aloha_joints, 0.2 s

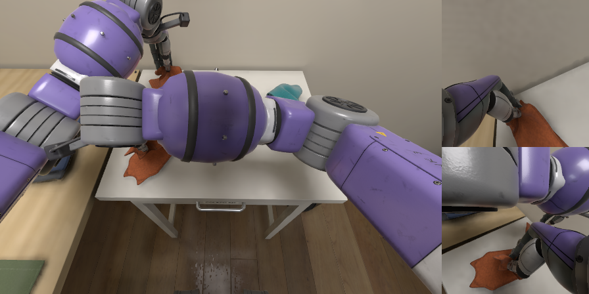R joints 96 0 -80 106 28 -96 72, 436 174 860, 5 2 -100, 93 36 5, 0, tips 16 29 123, 21 45 124, 3 44 124, -12 48 122. L joints 93 19 -43 67 26 -81 39, 707 158 860, -3 -1 -100, -98 -19 3, 0, tips 15 -41 124, 22 -53 126, 2 -49 125, -12 -47 122. Torso joints 349. Base. Head 0 56. Camera 180 0 1216, 56 0 -83, 0 -100 0
[1.627, 0.326, -0.751, 1.172, 0.458, -1.415, 0.676, 0.00, 0.015, -0.041, 0.124, 0.022, -0.053, 0.126, 0.002, -0.049, 0.125, -0.012, -0.047, 0.122, 1.680, -0.008, -1.394, 1.852, 0.489, -1.674, 1.253, 0.00, 0.016, 0.029, 0.123, 0.021, 0.045, 0.124, 0.003, 0.044, 0.124, -0.012, 0.048, 0.122, 0.349, 0.000, 0.000, 0.000, 0.000, 0.980]

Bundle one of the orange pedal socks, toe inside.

[1.571, 0.354, -0.747, 1.158, 0.451, -1.341, 0.663, 0.01, 0.020, -0.076, 0.105, 0.018, -0.028, 0.114, 0.005, -0.040, 0.120, -0.012, -0.047, 0.122, 1.670, -0.040, -1.483, 1.771, 0.453, -1.586, 1.305, 0.00, 0.019, 0.062, 0.109, 0.018, 0.027, 0.114, 0.005, 0.037, 0.119, -0.012, 0.047, 0.122, 0.348, 0.000, 0.000, 0.000, -0.001, 0.980]
